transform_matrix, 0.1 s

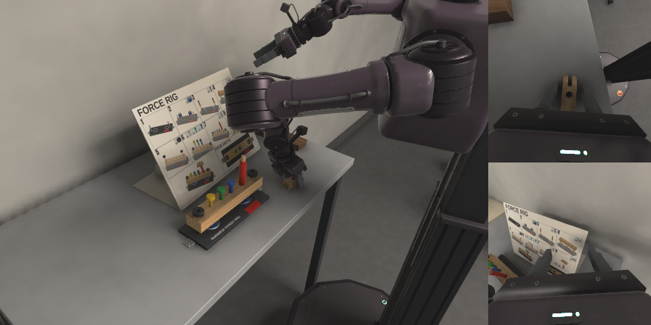R 524 -217 319, 77 28 -57, 34 -94 0, 70. L 324 -57 19, -25 -40 -88, -85 53 0, 47. Base. Camera 165 864 684, 28 -78 -55, -93 -37 5
right matrix: 0.539 0.340 0.770 0.524 0.195 -0.940 0.279 -0.217 0.819 0.000 -0.574 0.319; gripper: 0.070
left matrix: -0.465 -0.850 -0.247 0.324 -0.751 0.526 -0.400 -0.057 0.470 0.000 -0.883 0.019; gripper: 0.047
base: 0.000 0.000 0.000

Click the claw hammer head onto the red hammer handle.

left matrix: -0.464 -0.851 -0.247 0.325 -0.752 0.525 -0.399 -0.058 0.469 0.001 -0.883 0.019; gripper: 0.011
